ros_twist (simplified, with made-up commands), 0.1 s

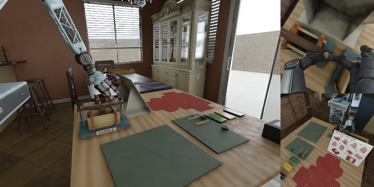R 555 412 161, 41 19 -89, 42 -91 0, 14, tips 0 -22 158, 30 108 170, 0 16 160, -30 108 169. Base. Camera 411 -574 439, 37 88 -29, 92 -40 -4

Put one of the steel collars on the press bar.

twist: {linear: {x: 0.001, y: 0.001, z: -0.021}, angular: {x: 0.00, y: 0.00, z: 0.00}}
gripper: {position: 0.000}
thumb: {thumb_x: 0.000, thumb_y: 0.000, thumb_z: 0.000}
index: {index_x: 0.000, index_y: 0.000, index_z: 0.000}
middle: {middle_x: 0.000, middle_y: 0.000, middle_z: 0.000}
ring: {ring_x: 0.000, ring_y: 0.000, ring_z: 0.000}
cmd_vel: {linear: {x: 0.000, y: 0.000}, angular: {z: 0.00}}
